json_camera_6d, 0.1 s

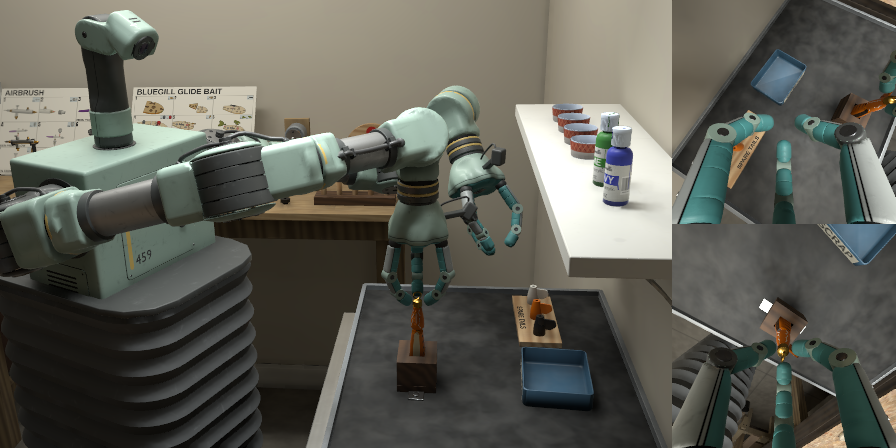R 123 104 1191, 3 94 34, -7 34 -94, 22, tips 0 -19 147, 16 10 146, -16 10 147. L 259 30 1285, 25 93 -26, -66 -3 -75, 28, tips 0 22 147, 19 -11 147, -19 -11 147. Base. Camera 667, -3 -94 -35
{"right": {"position": [0.123, 0.104, 1.191], "rotation": [0.997, -0.008, -0.077, -0.070, 0.344, -0.936], "gripper": 0.022, "thumb": [0.000, -0.019, 0.147], "index": [0.016, 0.010, 0.146], "middle": [-0.016, 0.010, 0.147]}, "left": {"position": [0.259, 0.030, 1.285], "rotation": [0.703, -0.365, -0.610, -0.664, -0.030, -0.747], "gripper": 0.028, "thumb": [0.000, 0.022, 0.147], "index": [0.019, -0.011, 0.147], "middle": [-0.019, -0.011, 0.147]}, "base": [0.000, 0.000, 0.000]}

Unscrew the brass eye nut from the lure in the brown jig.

{"right": {"position": [0.123, 0.106, 1.191], "rotation": [0.807, 0.179, -0.563, -0.590, 0.294, -0.752], "gripper": 0.022, "thumb": [0.000, -0.019, 0.147], "index": [0.017, 0.010, 0.147], "middle": [-0.016, 0.010, 0.147]}, "left": {"position": [0.259, 0.030, 1.285], "rotation": [0.703, -0.365, -0.610, -0.664, -0.030, -0.747], "gripper": 0.029, "thumb": [0.000, 0.022, 0.147], "index": [0.019, -0.011, 0.147], "middle": [-0.019, -0.011, 0.147]}, "base": [0.000, 0.000, 0.000]}
